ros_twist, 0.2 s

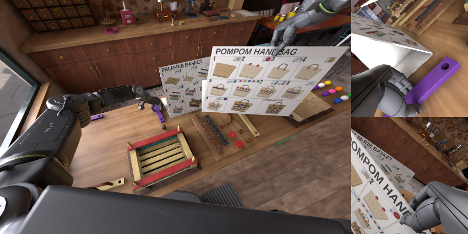R 581 -288 411, -10 -2 -99, 97 24 -10, 0, tips 12 32 104, 18 43 106, 4 40 103, -10 40 101, -22 39 91. L 610 174 13, 0 0 -100, -46 89 0, 22, tips 13 -22 104, 18 -56 105, 3 -56 105, -11 -55 102, -23 -53 92. Base. Camera 129 7 603, 59 6 -80, 10 -99 0

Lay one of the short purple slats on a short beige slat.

right_twist: {linear: {x: 0.000, y: 0.000, z: 0.000}, angular: {x: 0.00, y: 0.00, z: 0.00}}
right_gripper: {position: 0.000}
right_thumb: {thumb_x: 0.000, thumb_y: 0.000, thumb_z: 0.000}
right_index: {index_x: -0.001, index_y: -0.009, index_z: -0.003}
right_middle: {middle_x: 0.000, middle_y: 0.000, middle_z: 0.000}
right_ring: {ring_x: 0.000, ring_y: 0.000, ring_z: 0.000}
right_little: {little_x: 0.000, little_y: 0.000, little_z: 0.000}
left_twist: {linear: {x: 0.000, y: 0.000, z: 0.000}, angular: {x: 0.00, y: 0.00, z: 0.00}}
left_gripper: {position: 0.007}
left_thumb: {thumb_x: 0.000, thumb_y: 0.000, thumb_z: 0.000}
left_index: {index_x: 0.000, index_y: 0.000, index_z: 0.000}
left_middle: {middle_x: 0.000, middle_y: 0.000, middle_z: 0.000}
left_ring: {ring_x: 0.000, ring_y: 0.000, ring_z: 0.000}
left_little: {little_x: 0.000, little_y: 0.000, little_z: 0.000}
cmd_vel: {linear: {x: 0.000, y: 0.000}, angular: {z: 0.00}}
